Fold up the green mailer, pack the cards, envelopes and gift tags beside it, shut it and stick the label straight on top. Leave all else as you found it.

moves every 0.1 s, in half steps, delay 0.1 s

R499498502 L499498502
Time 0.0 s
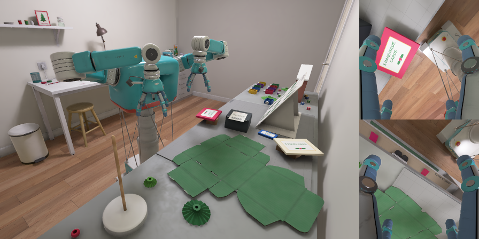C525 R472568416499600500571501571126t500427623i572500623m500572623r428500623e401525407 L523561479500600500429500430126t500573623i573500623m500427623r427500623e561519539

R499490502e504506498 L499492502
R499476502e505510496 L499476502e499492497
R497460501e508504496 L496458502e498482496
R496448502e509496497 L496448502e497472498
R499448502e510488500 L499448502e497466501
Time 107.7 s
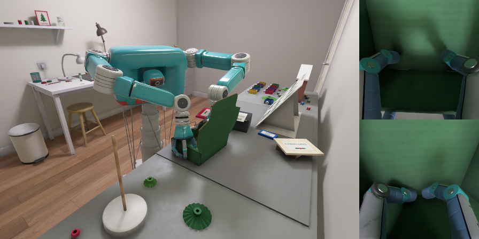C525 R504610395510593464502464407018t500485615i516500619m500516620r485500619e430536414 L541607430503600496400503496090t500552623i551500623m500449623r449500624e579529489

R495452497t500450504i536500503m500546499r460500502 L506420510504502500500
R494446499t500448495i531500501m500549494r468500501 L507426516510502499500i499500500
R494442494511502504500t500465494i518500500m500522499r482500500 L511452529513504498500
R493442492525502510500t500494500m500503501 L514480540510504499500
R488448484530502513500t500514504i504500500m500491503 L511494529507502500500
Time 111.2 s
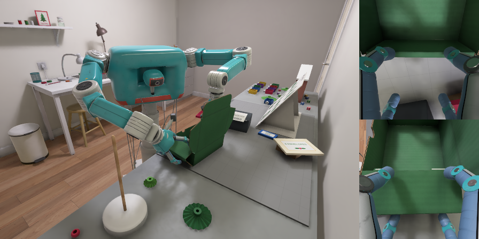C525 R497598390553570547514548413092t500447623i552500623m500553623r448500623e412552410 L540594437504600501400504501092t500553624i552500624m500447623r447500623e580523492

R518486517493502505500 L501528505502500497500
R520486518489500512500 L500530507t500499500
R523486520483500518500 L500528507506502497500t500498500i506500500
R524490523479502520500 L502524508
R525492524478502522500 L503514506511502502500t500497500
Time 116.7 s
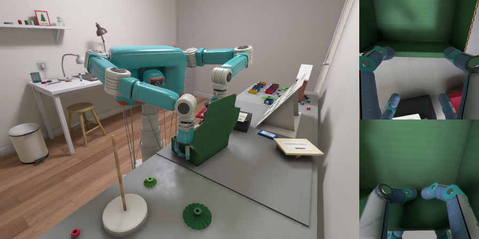C525 R507608392505600497502497400013t500486619i513500619m500512618r489500618e439540421 L544590437501600500400501501092t500553623i553500623m500447623r447500623e583522495

R499520502t500517488i472500479m500474481r523500482 L509498501
Rt500518488i471500478m500474480r524500481 L504500498499500502500
R500512500t500506495i484500490m500486491r512500492
R500504500t500480504i514500504m500516504r482500505
R500502500t500465505i538500505m500539505r459500506
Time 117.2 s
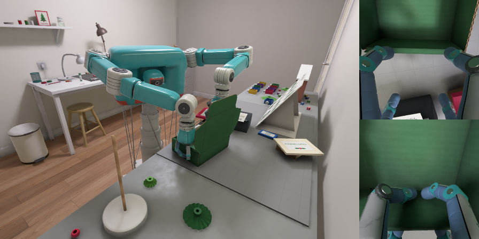C525 R507609392505600497502497400015t500484619i514500618m500513618r488500618e439540421 L545591437500600500400500501092t500553623i553500623m500447623r447500623e583522497

R499498502t500460505i545500504m500545505r454500505
R496492502t500472501i544500499r466500501
R497484501t500485499i523500497m500516499r484500499
R497460498t500493498i505500499r496500499
R495434497i496500501
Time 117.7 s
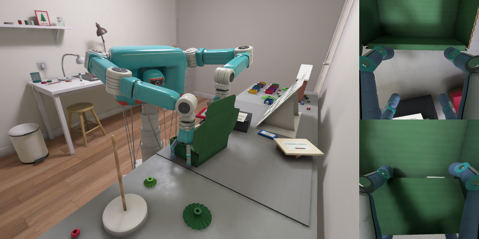C525 R507605392505600497502497400099t500443623i561500622m500555623r445500623e438539420 L545591437500600500400500501092t500553623i553500623m500447623r447500623e583522497

R492420498501500503500i494500501
R485428498499502509500t500503500i494500501m500498500r502500500
R469454498497504512500t500509501i494500501m500494501r506500501
R457482498497506512500t500516501i485500501m500484500r516500500
R467496497t500503501i499500500m500499500r501500500
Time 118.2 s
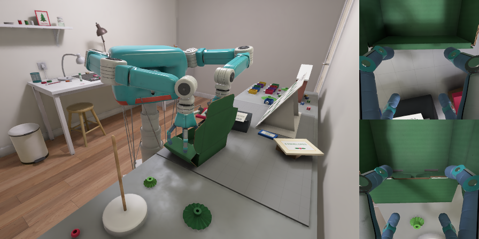C525 R501591390497600496500496400087t500450623i551500624m500550624r451500624e434530416 L545591437500600500400500501092t500553623i553500623m500447623r447500623e583522497

Rt500503501i492500500m500493500r506500500
Rt500494500i506500499m500507500r492500500
hold
R499498502501500498500t500495500i507500500m500507500r492500500 L499498502501500498500
R497500498510500487500t500496500i505500500m500505500 L495504501503498495500
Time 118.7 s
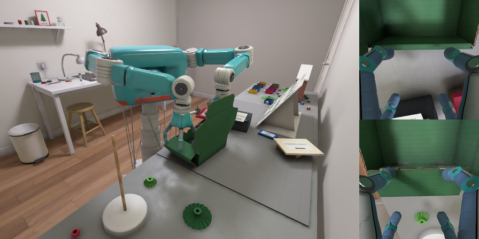C525 R499592390497600496499496400091t500448623i552500623m500552624r448500624e433530416 L545591437500600500400500501092t500553623i553500623m500447623r447500623e583522496

R495500493518498476500 L490510501507498492500
R493500489520498470500 L490512501506498494500
R496502491521498468500 L497512501
R497502494522498469500 L501514503e498502496
R495502493522498469500 L499514502
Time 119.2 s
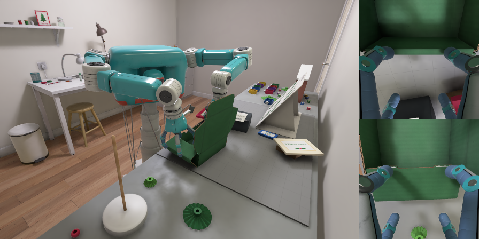C525 R499593389522596515502515401096t500445624i555500623m500554624r446500624e421535410 L544594437504600503400504499092t500553623i553500623m500447623r447500623e581523493

R495508493524500470500 L499510502
R499516495525500473500
R500518496527498474500 Lt500500501
R501518498527498474500
R505516503527498474500
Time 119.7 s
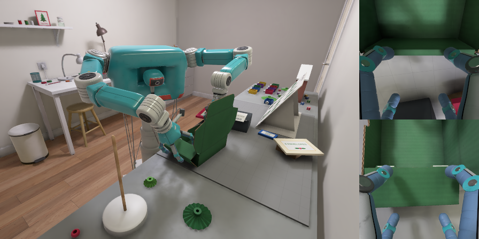C525 R499596388545581537510537407096t500445624i555500623m500554624r446500624e416546410 L544594436503600502400503499092t500552623i553500623m500447623r447500623e581523494

R510510510525498477500
R516496516511498493500 Li500500501
R522484522496500507500 Lt500501501
R524480526484500516500
R524486526478502522500
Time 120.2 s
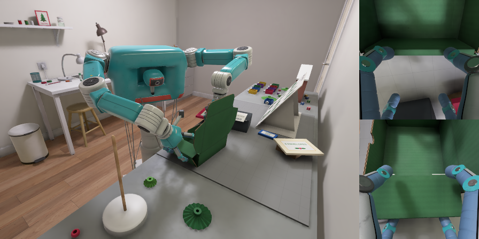C525 R503596392548578541512541410096t500445624i555500623m500555624r445500624e419547411 L544594436503600502400503499092t500552623i553500623m500447623r447500623e581523494

R524490526477502524500
R524494526478500522500m500500499r500500499 Lt500501500
R516496516486500513500
hold
Rr502500500
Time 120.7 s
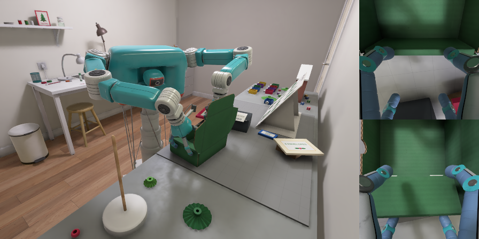C525 R508595397536589528506528404097t500445624i555500623m500555623r444500623e423541412 L544594437503600502400503499092t500552623i553500623m500447623r447500623e581523494

hold
hold
R503508499492500507500t500503500i498500500m500497501 Li500500499
R505518499483502513500t500506500i491500500m500489501r511500501
R506524501480502519500t500519499i473500498m500471498r529500498
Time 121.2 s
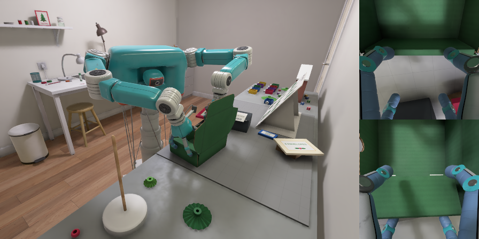C525 R508597396532592523505522403093t500447624i553500623m500553623r445500623e425540412 L544594436503600502400503499092t500552623i553500623m500447623r447500623e581523494

R505526503478502522500t500522497i467500495m500466494r535500495
R503526502475502523500t500528493i460500487m500458486r543500487 Li500500501
R505524507479500520500t500521494i470500488m500467487r536500487 Lt500502500
R503522506488500514500t500492502i516500503m500514503r491500502
R497514498493500508500i529500507m500529508r474500508 Lt500500499
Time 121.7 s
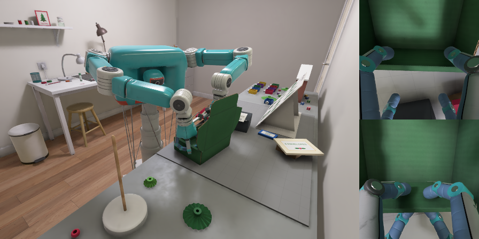C525 R509604396515599505501505400024t500477619i516500616m500514615r487500615e433539417 L544596437503600504400503499093t500554623i553500623m500447623r447500623e581524493

R494512499495500504500i535500508m500535509r469500509 Lt500499500
R497510498496500502500t500501501i518500503m500507502r493500502
R498510499496500502500t500508499i488500498m500485497r513500497
R497508498t500521494i461500488m500462488r534500488
R497508498496500502500t500530486i447500474m500454475r544500475
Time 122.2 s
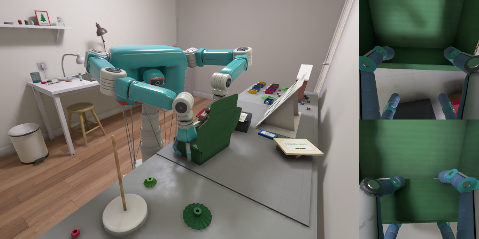C525 R508607395512599502501502400045t500469622i532500622m500527621r474500621e434540418 L544596437504600503400504499092t500553623i553500623m500447623r447500623e581524493

R495508497t500527487i458500475m500463477r536500478
R497504501496500502500t500515492i475500484m500479487r521500487
R497500498495502504500t500511494i477500485m500481488r517500489
R497502498494502506500t500509495i480500488m500484490r515500491
R495504497496500507500t500511494i477500485m500481487r517500488
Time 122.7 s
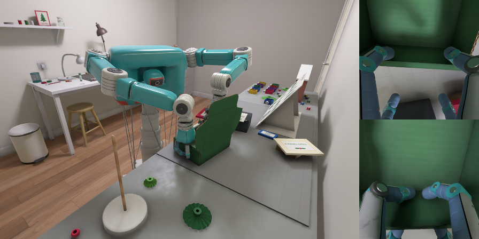C525 R507609394508600498501498400015t500483617i515500617m500511616r490500615e436540418 L544596437504600503400504499092t500553623i553500623m500447623r447500623e581523493

R493504496t500513492i475500482m500479484r520500485
R491504492
R489504491501502503500i474500482
R490504494
R491504495502500504500
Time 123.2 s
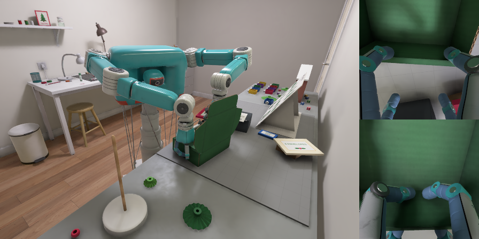C525 R506609393506600497501497400014t500484617i515500617m500511616r490500615e436540419 L544596437504600503400504499092t500553623i554500623m500447623r447500623e581524493

hold
Li498500500
R494506499499502502500
Li497500499
hold
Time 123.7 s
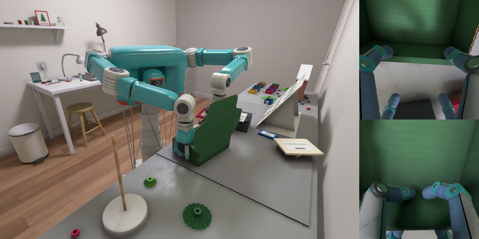C525 R506609393506600497501497400014t500484617i515500617m500511616r490500615e436540419 L544596437504600503400504500092t500553623i554500623m500447623r447500623e581524493

Rt500511493i477500484m500481486r518500487
R496506500498500508500t500505497i483500491m500488493r511500493 Li496500500
R499508502496502514500t500499500i491500496m500495498r504500498
R499510502496502514500t500496502i496500499m500500501r499500501
R499512502497502512500t500494503i499500501m500503502r496500502 Li496500501
Rt500493503i502500502m500506503r494500503
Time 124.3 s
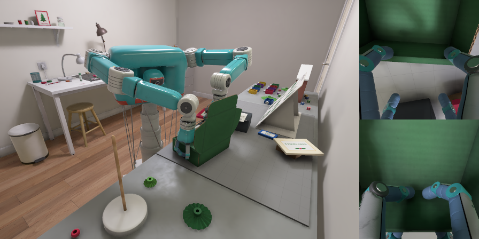C525 R506609393498600494501494400017t500481618i515500617m500512616r489500616e442540424 L544596437504600503400504500092t500553623i554500622m500447623r447500623e581524493

Rt500494502i503500502m500507503r493500503 Li496500501
Rt500504500i496500500m500498501r502500501 Li496500501
Rt500505500i496500500m500497500r503500501
Rt500504500i496500500m500496500
Rt500502500i496500500m500498500
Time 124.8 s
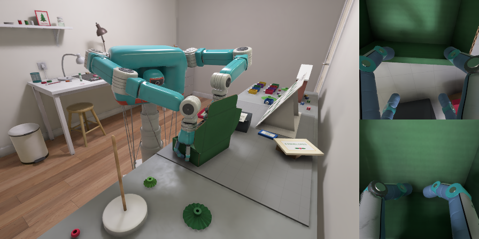C525 R506610393496600494501494400020t500480620i516500619m500514619r487500619e443541425 L544596437504600503400504500092t500553623i553500623m500447623r447500623e581523493

Ri497500500
Rt500493503i507500503m500509504r491500504
Rt500476504i525500505m500528506r471500506
Rt500466503i538500503m500540504r459500504
Rt500465501i536500501m500535501r464500501
Rt500469499i532500498
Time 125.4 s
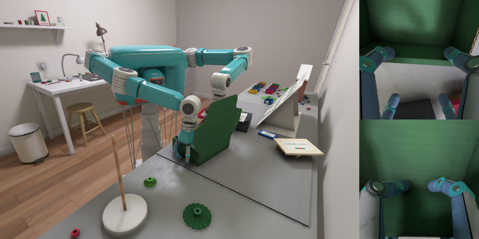C525 R506610392496600494500494400065t500462623i537500624m500540625r460500625e443540424 L544595437504600503400504499092t500553623i552500623m500447623r447500623e581523493

Rt500476497i524500496 Li498500500
Rt500484497i519500496
hold
Rt500498499i504500499 Li500500499
Rt500502500i492500502 Li502500500
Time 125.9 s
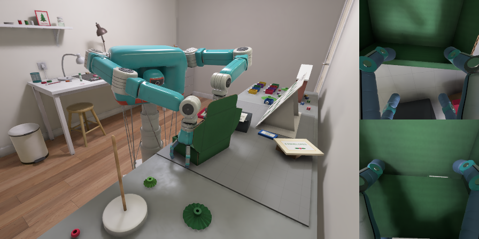C525 R506610393496600494500494400110t500432620i567500620m500555623r445500623e443541424 L544596437504600503400504499092t500553623i550500623m500447623r447500623e581524493

R499498502t500506501i489500503
Rt500508502i489500503
Rt500509503i490500503m500495500r505500500
Rt500513503i486500502m500489500r511500500
R497498501t500514502i485500502m500488500r512500500
